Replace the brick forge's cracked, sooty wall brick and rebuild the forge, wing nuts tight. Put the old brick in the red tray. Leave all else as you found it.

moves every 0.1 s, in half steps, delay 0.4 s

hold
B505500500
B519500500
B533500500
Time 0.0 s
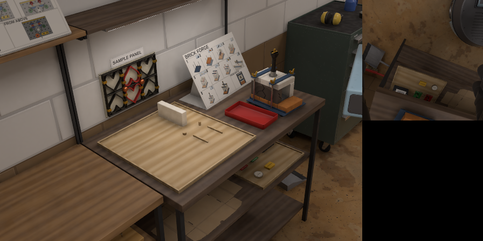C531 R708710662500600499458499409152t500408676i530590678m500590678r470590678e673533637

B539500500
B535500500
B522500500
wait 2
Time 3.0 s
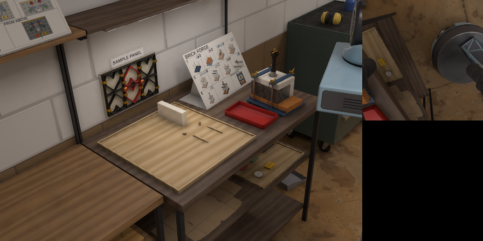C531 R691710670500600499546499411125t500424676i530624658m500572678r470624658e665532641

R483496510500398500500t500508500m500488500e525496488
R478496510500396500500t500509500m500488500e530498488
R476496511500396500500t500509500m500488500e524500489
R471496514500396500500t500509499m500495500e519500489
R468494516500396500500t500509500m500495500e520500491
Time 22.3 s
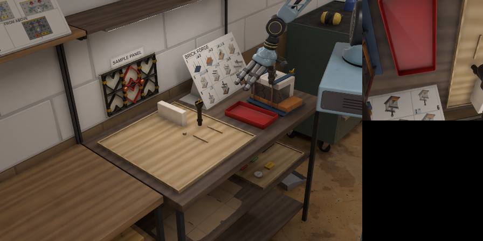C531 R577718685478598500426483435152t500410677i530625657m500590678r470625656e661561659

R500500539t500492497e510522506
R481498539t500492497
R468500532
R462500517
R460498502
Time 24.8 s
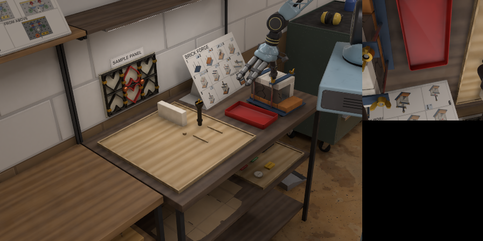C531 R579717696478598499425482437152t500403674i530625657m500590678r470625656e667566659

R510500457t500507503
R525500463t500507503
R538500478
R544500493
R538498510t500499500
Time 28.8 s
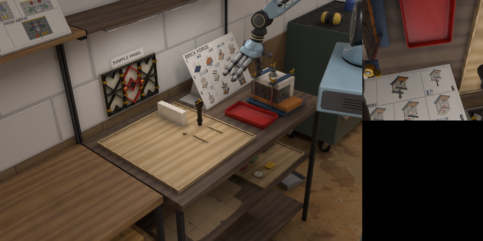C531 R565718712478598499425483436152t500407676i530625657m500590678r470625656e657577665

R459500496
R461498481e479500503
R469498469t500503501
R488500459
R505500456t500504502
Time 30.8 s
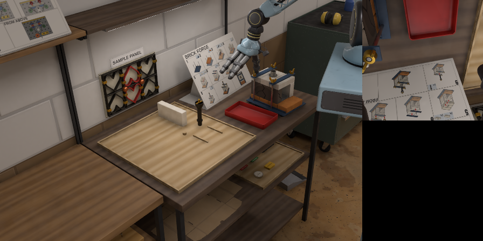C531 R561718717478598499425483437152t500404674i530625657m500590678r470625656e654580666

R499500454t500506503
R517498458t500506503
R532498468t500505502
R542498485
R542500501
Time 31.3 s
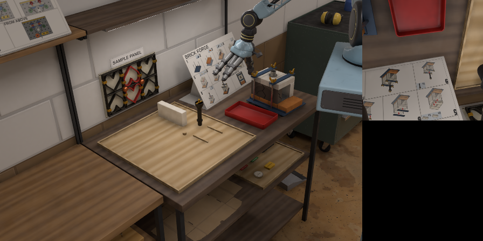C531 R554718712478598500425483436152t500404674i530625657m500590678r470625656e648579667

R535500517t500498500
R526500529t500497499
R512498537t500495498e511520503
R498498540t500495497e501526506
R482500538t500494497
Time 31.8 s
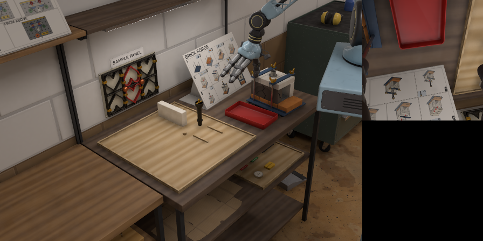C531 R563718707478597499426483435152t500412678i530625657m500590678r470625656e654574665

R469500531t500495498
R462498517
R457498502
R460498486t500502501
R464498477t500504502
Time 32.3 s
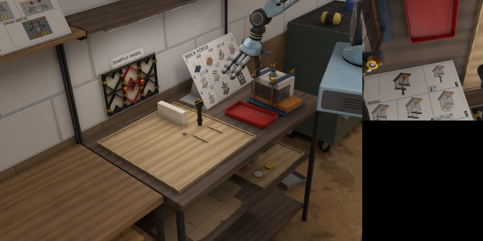C531 R564718716478598499425482437152t500407675i530625657m500590678r470625656e656579665

R477500465t500506502
R493500456t500507503e504484495
R515500457
R530500467t500505502
R540500482
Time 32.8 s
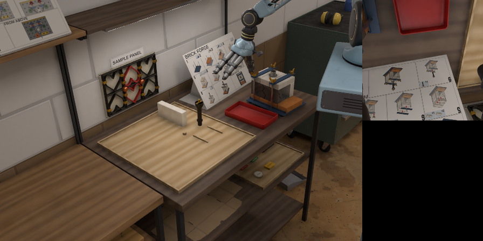C531 R555717714478598500425483436152t500402674i530625657m500590678r470625656e649579667

R542498497t500501500
R536498514t500498499
R528500528t500496499
R516500537t500494498
R502500540t500493498
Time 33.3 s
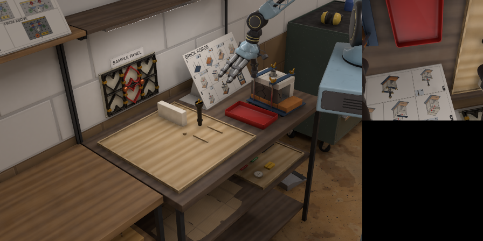C531 R560717706478598500426483435152t500412677i530625657m500590678r470625656e652574665

R485498538t500494497
R472498532t500495498e480522509
R464498521t500497498e477518508
R460500507t500499499
R458500492t500502500
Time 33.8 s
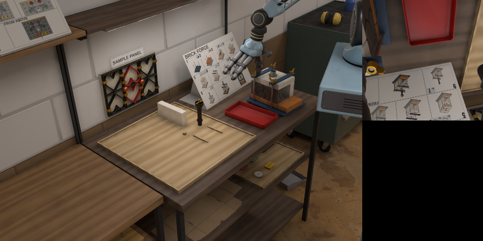C531 R565717714478598499425482436152t500408676i530625657m500590678r470625656e657577665

R462500478t500504501
R474498467t500505502
R490498458t500506503
R510500457t500506503
R528500464t500506503e523480492
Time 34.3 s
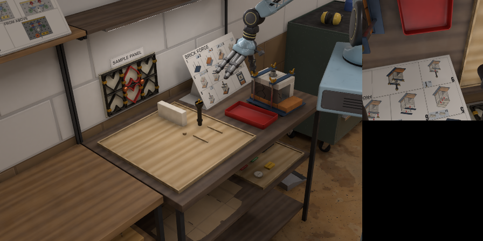C531 R556717716478598499425483436152t500402673i530625657m500590678r470625656e651580667

R538500478e534488492
R543498494t500502501e537496493
R538498510t500499500
R529500523t500497499
R517500534
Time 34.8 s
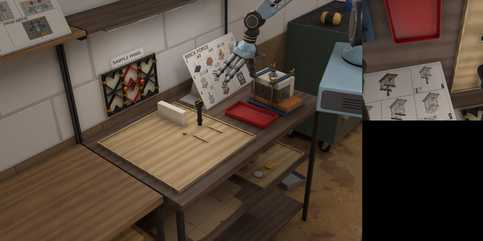C531 R558717706478598500426483435152t500410676i530625657m500590678r470625656e650575665

R507500540t500494498
R491498540t500493497
R474498535t500494497
R469500522t500496498
R473500509t500499500
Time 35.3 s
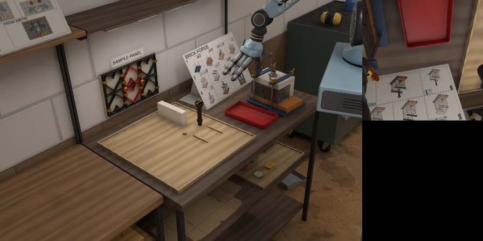C531 R566717712478598499425482436152t500411678i530625657m500590678r470625656e657577665

Rt500501501
Rt500502501
hold
hold
R497500499
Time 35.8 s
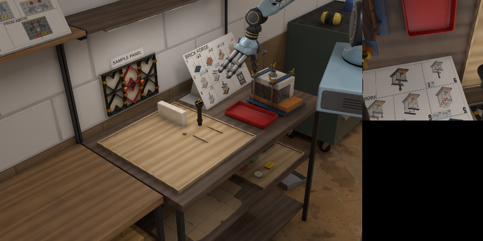C531 R560717717478598499425483436152t500405675i530625657m500590678r470625656e653580666

hold
R497500499
R497500499
hold
hold
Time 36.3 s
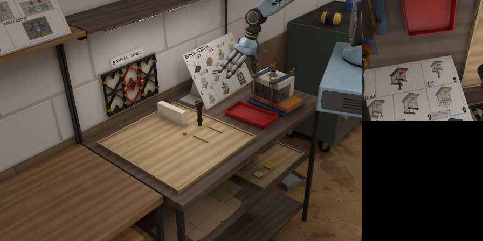C531 R560717717478598499425483436152t500407676i530625657m500590678r470625656e652580666

hold
R500478500
R505460501e517480493
R530462513
R561476525
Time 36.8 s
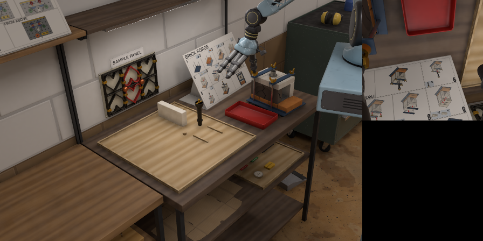C531 R559717717478598499425483436152t500407676i530625657m500590678r470625656e652580666

R582486538
R595496540
R596500539e564518487
R592502540e559522487
R573516532
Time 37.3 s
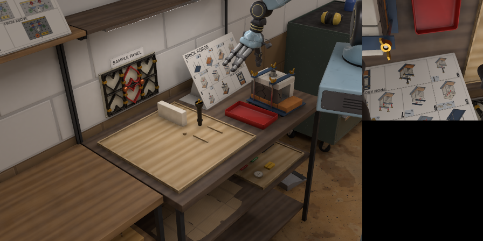C531 R568709721478598500425483436152t500407676i530625656m500590678r470625656e658576664

R549532521
R522540510
R506538503
R499524498
hold
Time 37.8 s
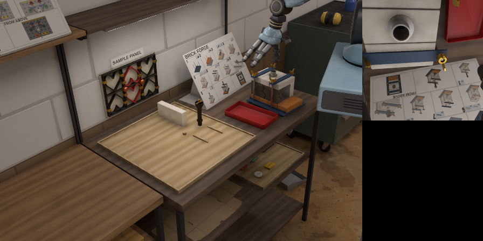C531 R592713731478597499425482436152t500407676i530625657m500590678r470625656e674583661

hold
R500500500
R501500502
R502500512
R502498524
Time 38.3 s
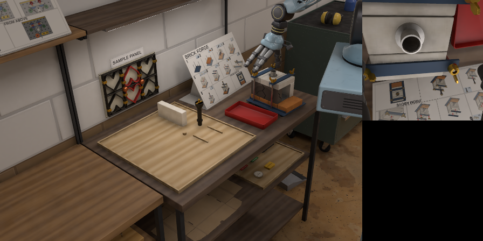C531 R593718732478598499425483436152t500407676i530625657m500590678r470625656e674586662

R496500532
R489500534
R478500531e480524509
R467498523
R462500510
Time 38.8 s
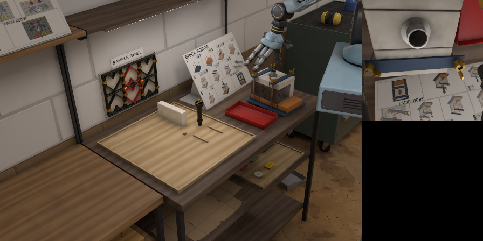C531 R593718736478598499425483436152t500407676i530625656m500590678r470625656e673587663

R459498496t500502501
R461498481t500503501
R469498469
R486500460t500504502
R506500455
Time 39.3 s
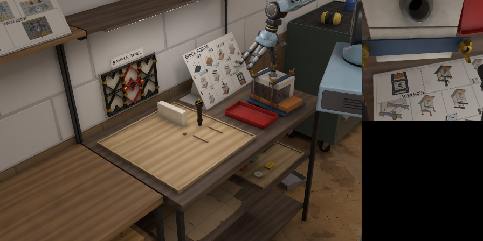C531 R586718741478598499425483436152t500405675i530625657m500590678r470625656e667592665

R527498462t500503501
R538500474
R542500490e537498488
R541498504t500498499
R534498520t500496499
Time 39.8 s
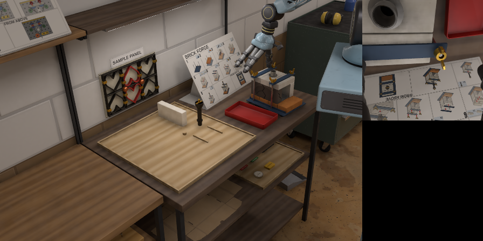C531 R582718732478598500426483435152t500409677i530625656m500590678r470625656e665587665

R525500532t500494498
R510500538t500493497
R495500540t500493497
R478500538t500494497
R468500528
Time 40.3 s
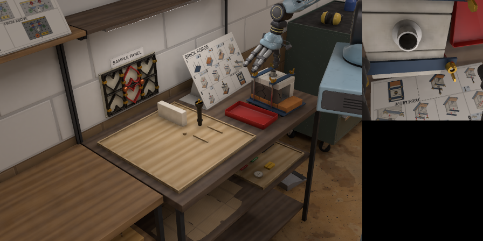C531 R592718733478597499426482436152t500413678i530625657m500590678r470625656e673586662

R461498513t500498499
R461498500e477508508
R462498485t500502501
R466500473t500504502
R481500463t500506503
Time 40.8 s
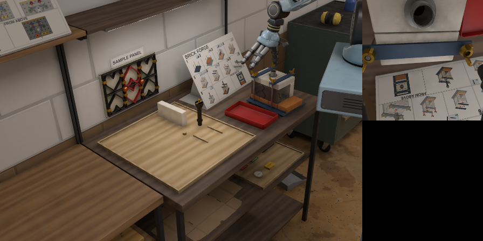C531 R589718741478598499425482437152t500403674i530625657m500590678r470625656e668591665

R499500454t500506503
R518500460t500507503
R533500469
R540500486
R542498501t500501501e533504490
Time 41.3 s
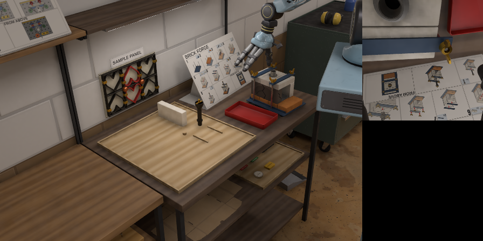C531 R582718735478598500425483436152t500404674i530625656m500590678r470625656e665589665

R537498516t500499500
R526498529t500497499
R512500537t500494498
R498500540t500493497
R482500540t500493497
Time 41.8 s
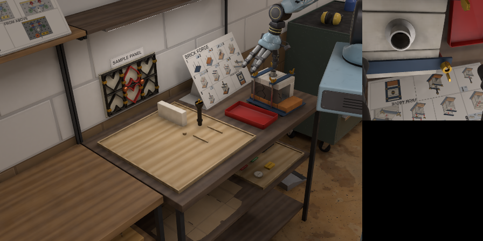C531 R591717732478597499426483435152t500413678i530625656m500590678r470625656e673586662

R469500531t500495498
R461500516t500497498
R457498502
R459500489e481498504
R464500477t500504501e491492500
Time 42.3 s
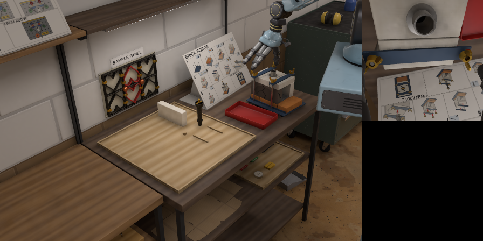C531 R591718740478598499424482437152t500406676i530625657m500590678r470625656e671590664

R479500464t500505503e502482496
R495498455t500506503e514476492
R516500459t500506503e526480490
R531500469t500505502e534486487
R538500483t500503501
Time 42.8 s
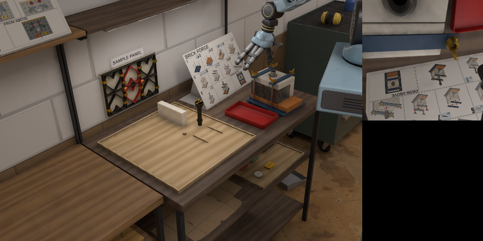C531 R582717737478598499425483436152t500403674i530625656m500590678r470625656e664589665

R542498497
R537498513t500499500
R529498527t500497499
R516500537t500495499
R502500540t500493498
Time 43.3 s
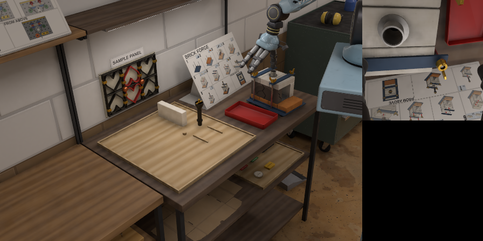C531 R588717730478598500426483435152t500411677i530625657m500590678r470625656e671585663

R482500538t500494497
R470500533t500495497
R463498519
R459498505t500499499e476506507
R458498492t500502500e481504506
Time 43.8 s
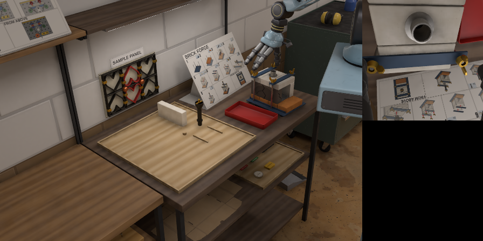C531 R593717738478598499425482437152t500408677i530625657m500590678r470625656e672588663

R463500480t500504502
R474500467t500505502
R489500456t500506503
R509498456t500506503
R528500464t500505503
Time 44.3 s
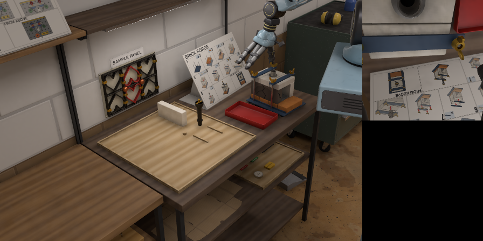C531 R584717740478598499425483436152t500402673i530625657m500590678r470625656e665591665

R539500480t500503502
R543498494
R538498510
R528500525t500497499e515520498
R518500536t500495498
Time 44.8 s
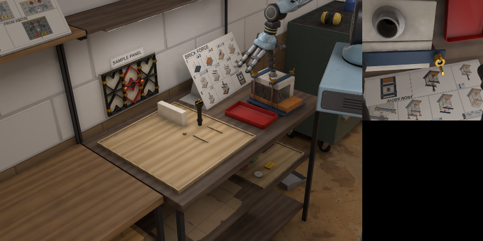C531 R585717730478598500426483435152t500409677i530625657m500590678r470625656e668585664

R507500540t500494497
R488498539t500493496
R475500533t500495497
R471500519
R475498509t500499500
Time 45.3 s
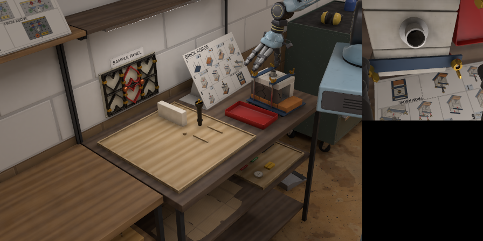C531 R593717735478598499425482436152t500412678i530625657m500590678r470625656e673587662

R488500502t500501501
R496500500
Rt500502501
hold
hold
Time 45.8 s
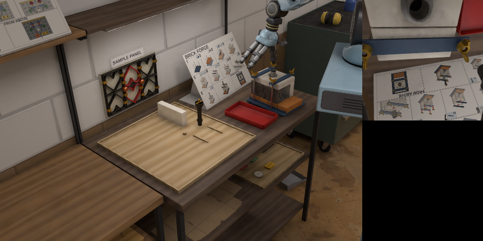C531 R588717742478598499425482436152t500405675i530625656m500590678r470625656e667591665

hold
hold
R502498499
hold
hold
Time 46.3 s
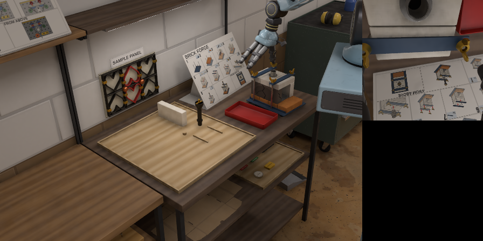C531 R587717741478598499425483436152t500407676i530625657m500590678r470625656e667591665

R500500500
hold
R500490500
R501468497
R512460481e525468488
R532468456
R554482433
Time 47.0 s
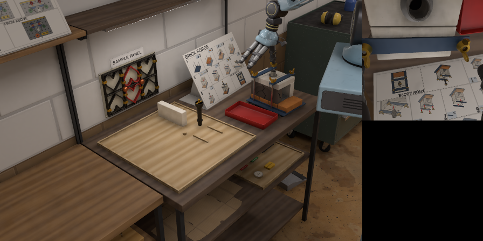C531 R588717741478598499425483436152t500407676i530625657m500590678r470625656e667591665

R563492420
R565498412e569456460
R567500411e567458457
R559508422e555470464
R545522442e539488475
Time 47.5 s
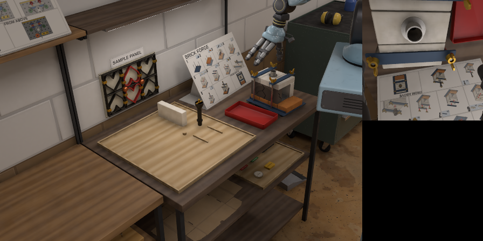C531 R596709731478598500425483436152t500407676i530625656m500590678r470625656e676580660

R526536465e521512493
R510542485
R502534499
R500516500
hold
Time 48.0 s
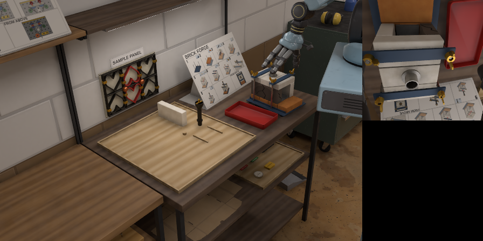C531 R611712711478598500425483436152t500407676i530625657m500590678r470625656e691570651

hold
R500500500
R499500503
R501500513
R502500524
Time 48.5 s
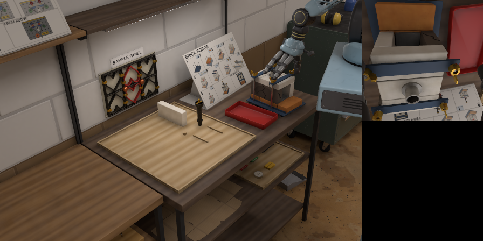C531 R612718710478597499425483436152t500407676i530625657m500590678r470625656e691574652

R497500532
R489500534
R477498532
R467498526
R460498511e477508513
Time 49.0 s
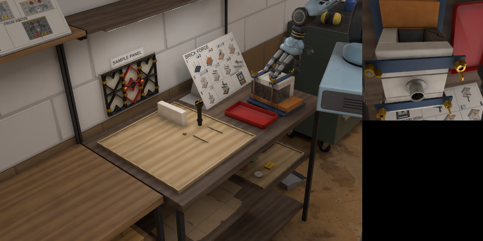C531 R612718714478598499425483436152t500407676i530625657m500590678r470625656e691576652

R460498495
R465498479t500502501
R470500469t500503501
R486500460
R505500456t500504502
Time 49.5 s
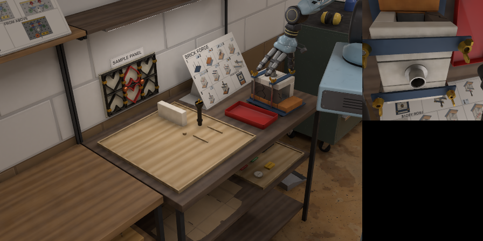C531 R605718720478598499425482436152t500405675i530625657m500590678r470625656e686579656

R526500460t500503501
R537498472e533490481
R542498490e536500482
R542500506t500498499e532508487
R534500520t500496499
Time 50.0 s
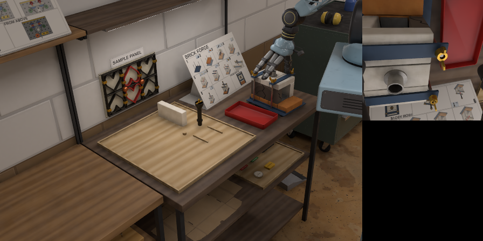C531 R601718711478598500426483435152t500408676i530625656m500590678r470625656e683574656

R524500530t500495498
R508500539t500493497
R493498541t500494497
R479498535t500494497
R467498526
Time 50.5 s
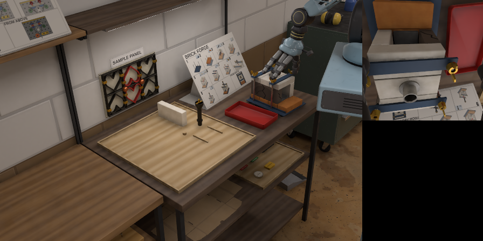C531 R611718711478597499426482436152t500412678i530625656m500590678r470625656e691574652

R461498513
R460500498
R462500485t500502502e482498508
R466498473t500504502
R483498462t500506503
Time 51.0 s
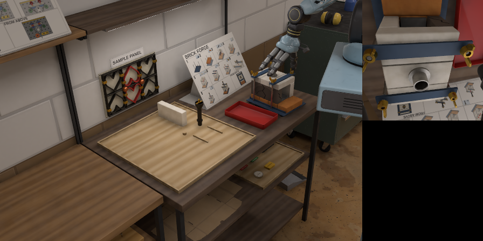C531 R608718720478598499425482437152t500404674i530625657m500590678r470625656e688578655

R499500454
R519500457t500506503
R535500468t500505503
R543500487t500504502
R542500501e532504484
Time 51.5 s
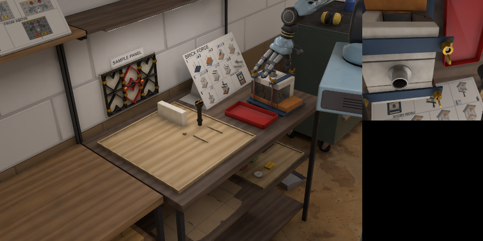C531 R601718714478598500425483436152t500404674i530625656m500590678r470625656e683576656

R535498517t500499499e526514490
R526498529t500496498e514514497
R512500537t500493497e503520505
R498500540t500492496
R481500536t500493496
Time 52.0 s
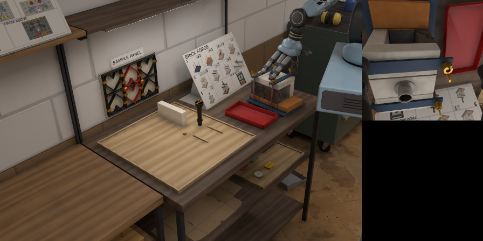C531 R609718709478597499426483435152t500413679i530625657m500590678r470625656e689573652

R469498530t500494497
R462498517
R458498503
R461498488t500501501
R466498476t500503502
